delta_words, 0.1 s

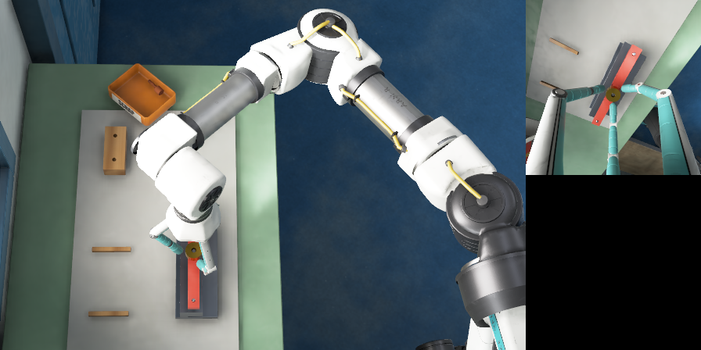R -21 1448 495, 0 100 -1, 100 0 -3, 37, tips 0 -25 200, 21 12 199, -22 12 199. Base. Camera 1544, 6 91 40, 100 -7 0

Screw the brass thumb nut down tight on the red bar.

R right 0 ccw 34 open 1t500500500i500500499m500500500 B500500500
